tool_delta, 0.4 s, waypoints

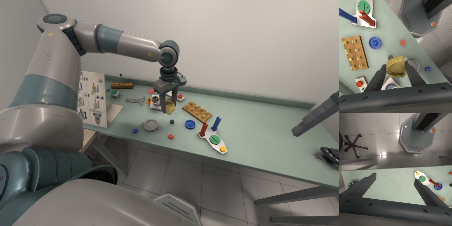R 419 264 148, 0 100 0, -90 0 43, 128. L -4 405 420, 0 100 1, -73 0 -68, 60. Base. Head 25 47. Camera 562, 0 73 68, 100 0 0

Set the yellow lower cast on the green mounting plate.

R500500500 L600457477501501590490 B500500500
